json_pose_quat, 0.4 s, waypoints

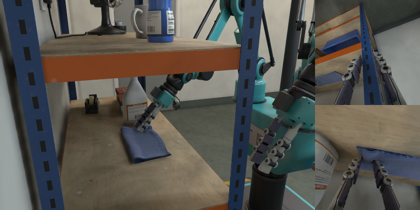R 655 40 824, 67 3 -74, -3 100 1, 31. L 470 494 895, 46 -8 -88, 17 98 0, 30. Camera 834 921 1192, -26 -92 -31, -96 27 -2
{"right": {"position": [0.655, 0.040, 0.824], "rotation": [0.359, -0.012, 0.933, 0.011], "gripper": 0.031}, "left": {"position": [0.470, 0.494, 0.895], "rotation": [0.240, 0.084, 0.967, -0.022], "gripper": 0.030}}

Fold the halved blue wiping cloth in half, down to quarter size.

{"right": {"position": [0.656, 0.047, 0.821], "rotation": [0.359, -0.013, 0.933, 0.006], "gripper": 0.023}, "left": {"position": [0.471, 0.494, 0.895]}}
